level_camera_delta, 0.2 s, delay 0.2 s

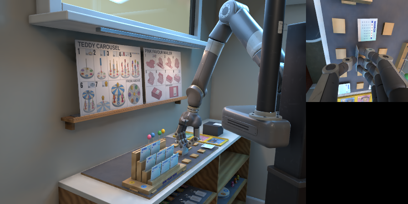R 186 406 1310, -13 99 9, -82 -16 55, 0, tips 0 -13 176, 30 11 178, 0 10 178, -30 9 178. Base. Camera 478, 0 14 99, 100 -3 0

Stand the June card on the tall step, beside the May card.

R500494500500500500500t500507497i500497499m500497499r500496498 B500500500
